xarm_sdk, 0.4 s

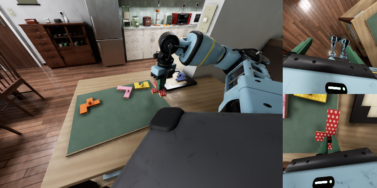R 342 -450 88, 0 1 -100, -36 -93 -1, 14. L 361 246 287, 0 0 -100, 0 -100 0, 110. Base. Head -55 42. Camera 199 -68 392, 43 -61 -67, -82 -57 0
right.set_servo_cartesian([341.8, -449.9, 88.1, -179.6, 0.2, -21.4])
right.set_gripper_position(106)
left.set_servo_cartesian([360.7, 246.1, 286.9, 179.9, 0.1, 0.1])
left.set_gripper_position(850)
base.move(0.0, 0.0, 0.0)
head.move(-55.1, 41.9)

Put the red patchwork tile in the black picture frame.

right.set_servo_cartesian([326.5, -515.8, 94.3, -179.9, 0.4, -50.3])
right.set_gripper_position(0)
left.set_servo_cartesian([360.7, 245.8, 287.0, 179.9, 0.1, 0.1])
base.move(-0.1, -0.1, 0.0)
